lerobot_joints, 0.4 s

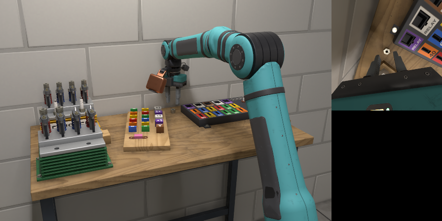R joints 7 21 81 0 78 -128, 859 -95 57, 0 0 -100, -86 -52 0, 36. Base. Camera -335 613 531, 82 -46 -35, -49 -87 0
{"j1.pos": 6.8, "j2.pos": 21.0, "j3.pos": 81.4, "j4.pos": -0.1, "j5.pos": 77.5, "j6.pos": -128.0, "grip.pos": 33, "forward.pos": 0.0, "left.pos": 0.0, "turn_left.pos": 0.0}

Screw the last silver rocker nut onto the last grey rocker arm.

{"j1.pos": 6.8, "j2.pos": 21.6, "j3.pos": 84.6, "j4.pos": 0.0, "j5.pos": 73.7, "j6.pos": -127.5, "grip.pos": 33, "forward.pos": -0.2, "left.pos": 0.1, "turn_left.pos": 0.0}
